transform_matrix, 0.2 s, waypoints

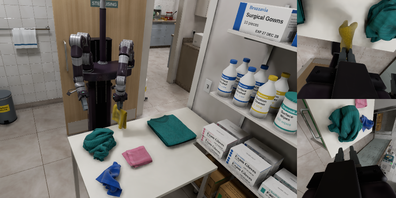R 412 -291 1004, 70 0 -72, 72 0 70, 22. L 486 -59 999, -2 1 -100, 0 -100 -1, 8. Base. Camera 1665 -614 1815, -72 49 -48, 51 85 10
right matrix: -0.002 0.718 0.696 0.412 1.000 0.005 -0.002 -0.291 -0.005 0.696 -0.718 1.004; gripper: 0.022
left matrix: 1.000 -0.003 -0.018 0.486 -0.003 -1.000 0.009 -0.059 -0.018 -0.009 -1.000 0.999; gripper: 0.008
base: 0.000 0.000 0.000

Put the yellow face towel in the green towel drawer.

right matrix: -0.001 0.711 0.703 0.402 1.000 0.002 0.000 -0.294 -0.001 0.703 -0.711 1.007
left matrix: 1.000 -0.003 -0.010 0.477 -0.003 -1.000 0.011 -0.063 -0.010 -0.011 -1.000 1.004; gripper: 0.005
base: -0.036 -0.027 0.000
